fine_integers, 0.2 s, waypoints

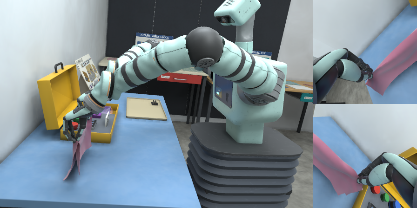R 629 26 144, -1 0 -100, 100 -4 -1, 0, tips 12 33 105, 16 42 105, 3 38 106. L 637 216 143, 0 0 -100, -100 4 0, 0, tips 13 -34 105, 19 -43 106, 3 -40 105. Base. Camera 521 972 488, -15 -95 -28, -99 13 11
62927,2644,14430,-22607,-21720,11,0,1216,3253,10532,1570,4200,10531,335,3849,10552,63709,21611,14335,-21795,22601,7,0,1337,-3381,10514,1913,-4330,10590,294,-3985,10490,0,0,0

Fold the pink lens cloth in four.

62884,2634,14395,-22613,-21875,-3,0,1386,5105,9850,1703,3167,10094,427,3313,10217,63697,21614,14325,-21832,22628,105,0,1442,-4855,9969,1701,-3305,10179,346,-3678,10326,-1,91,3
